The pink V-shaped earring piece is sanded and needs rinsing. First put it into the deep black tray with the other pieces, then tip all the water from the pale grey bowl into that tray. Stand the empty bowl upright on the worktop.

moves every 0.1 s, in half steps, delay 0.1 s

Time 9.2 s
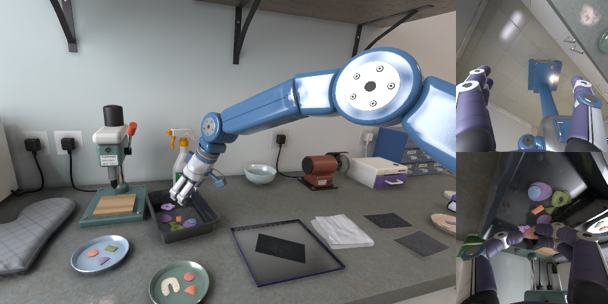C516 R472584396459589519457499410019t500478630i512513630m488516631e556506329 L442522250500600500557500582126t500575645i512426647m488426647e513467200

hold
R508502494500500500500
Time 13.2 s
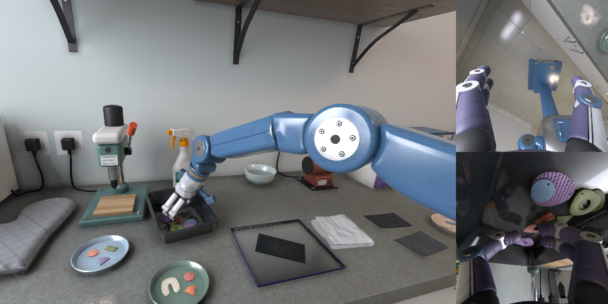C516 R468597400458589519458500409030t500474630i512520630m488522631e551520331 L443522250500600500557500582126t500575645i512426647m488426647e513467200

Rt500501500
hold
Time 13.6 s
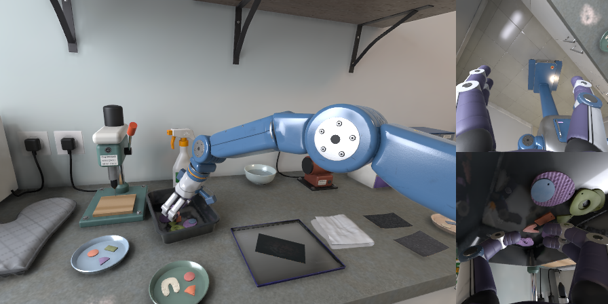C516 R468597400458589519458500409032t500475630i512524630m488524630e552520331 L443522250500600500557500582126t500575645i512426647m488426647e513467200

R525490476
R525466476494504498500
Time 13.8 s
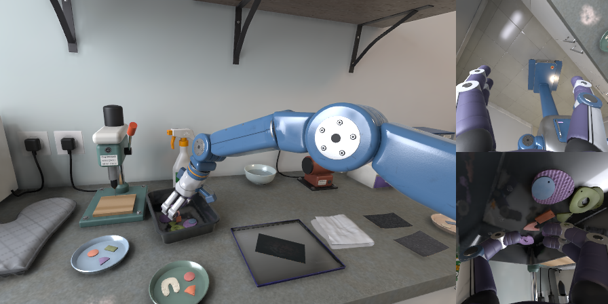C516 R468595400458589519458500409032t500475630i512524630m488524630e552520331 L442522250500600500557500582126t500575645i512426647m488426647e513467200

R530446480493508502500
R549436497489520509500
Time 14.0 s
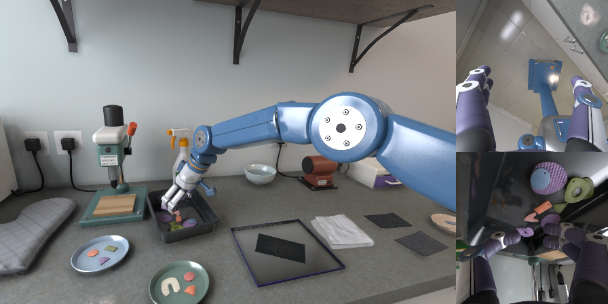C516 R469586400456588520456499410032t500475630i512524630m488524630e554513330 L442522250500600500557500582126t500575645i512426647m488426647e513467200

R572436519484532516500
R592454540481540521500
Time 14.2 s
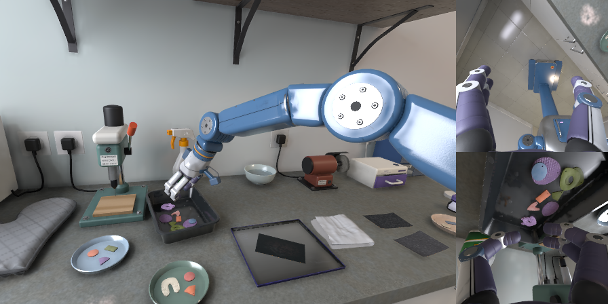C516 R474578403453586521447492416032t500475630i512524630m488524630e560506331 L442522250500600500557500582126t500575645i512426647m488426647e513467200

R606480549479544525500
R611492553477548526500
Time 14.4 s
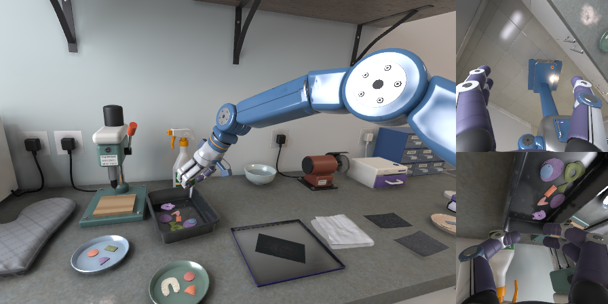C516 R484576408449583522436480426032t500475630i512524630m488524630e569501335 L443522250500600500557500582126t500575645i512426647m488426647e513467200

R605488557478550529500
R602488556479550527500
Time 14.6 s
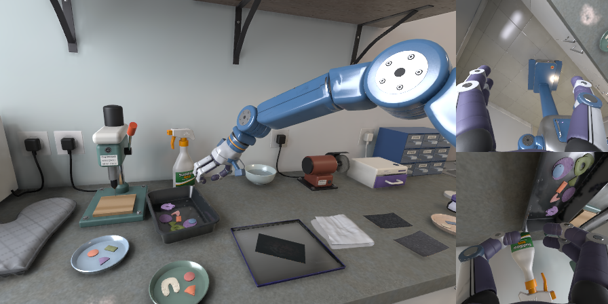C516 R494575414444579524427467440032t500475630i512524630m488524630e579499338 L443522250500600500557500582126t500575645i512426647m488426647e513467200

R599488551479550527500
R598488549479550527500
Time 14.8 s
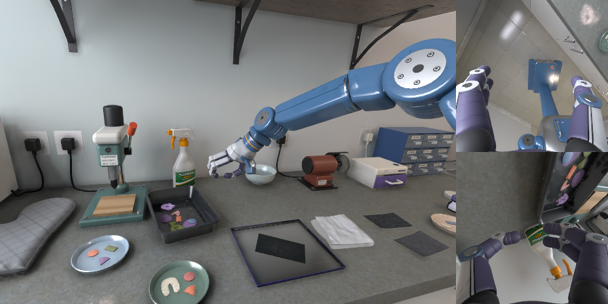C516 R503574420441576528422456456032t500475630i512524630m488524630e589499341 L443522250500600500557500582126t500575645i512426647m488426647e513467200

R596488548479550527500
R596488548477550526500
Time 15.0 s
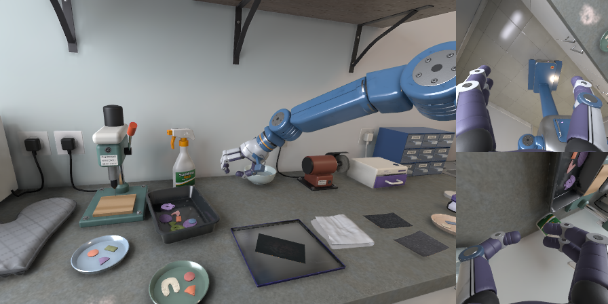C516 R512573425439572533421445473032t500475630i512524630m488524630e598500343 L443522250500600500557500582126t500575645i512426647m488426647e513467200

R600486547477550526500
R604486549477550526500
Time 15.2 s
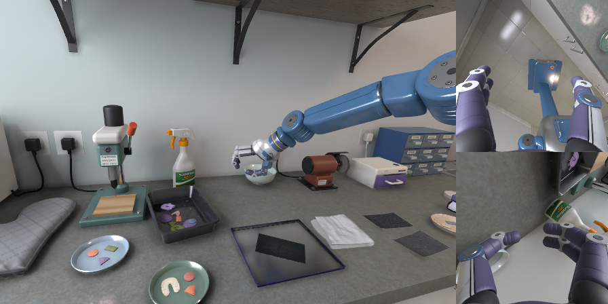C516 R519572429438570536423438488032t500475630i512524630m488524630e602501344 L443522250500600500557500582126t500575645i512426647m488426647e513467200

R607486547477550526500
R608484548479548527500
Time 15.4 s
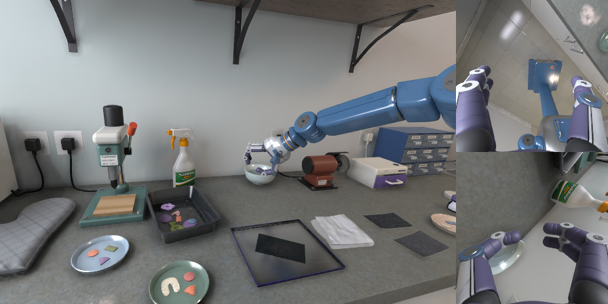C516 R531571437438566542431429510032t500475630i512524630m488524630e614505346 L443522250500600500557500582126t500575645i512426647m488426647e513467200

R609484546479546525500
R600486541483540520500
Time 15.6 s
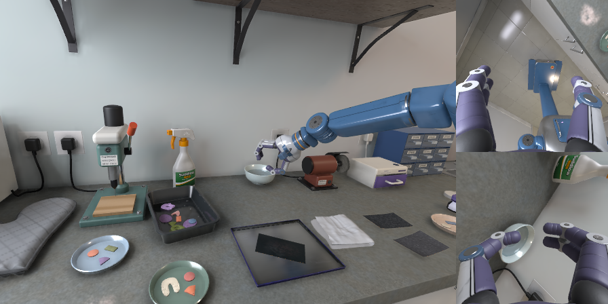C516 R539570441438564546438425522032t500475630i512524630m488524630e618507346 L443522250500600500557500582126t500575645i512426647m488426647e513467200

R586486532487530515500
R563486519491520510500
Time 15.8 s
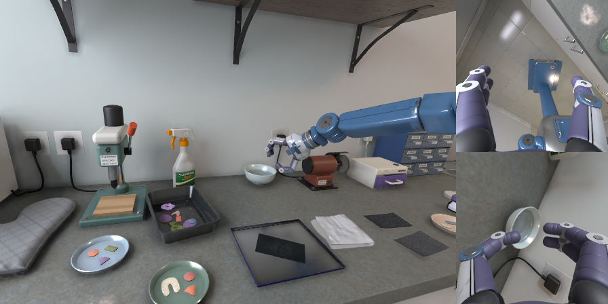C516 R548570447440563550447422534032t500475630i512524630m488524630e624511346 L443522250500600500557500582126t500575645i512426647m488426647e513467200

R547488509494514506500
R528492497497508503500
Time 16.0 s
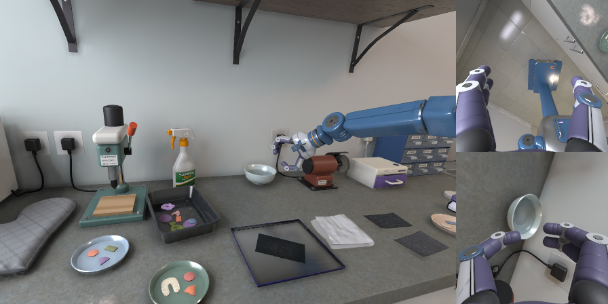C516 R553569450441562552452422540032t500475630i512524630m488524630e626513347 L443522250500600500557500582126t500575645i512426647m488426647e513467200

R516494489
hold
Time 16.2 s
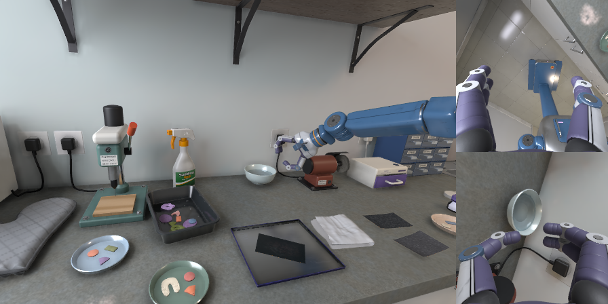C516 R555569451442562552454422542032t500475630i512524630m488524630e626513347 L443522250500600500557500582126t500575645i512426647m488426647e513467200

hold
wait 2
R510494482
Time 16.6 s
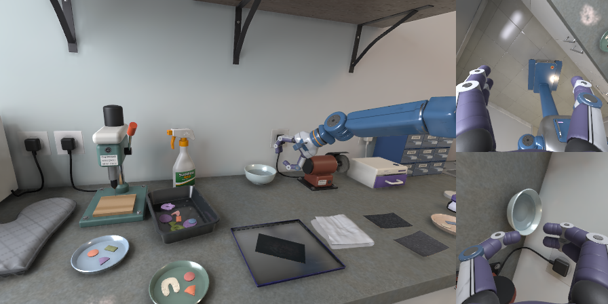C516 R555569451442562552454422541032t500475630i512524630m488524630e626513347 L443522250500600500557500582126t500575645i512426647m488426647e513467200

hold
hold
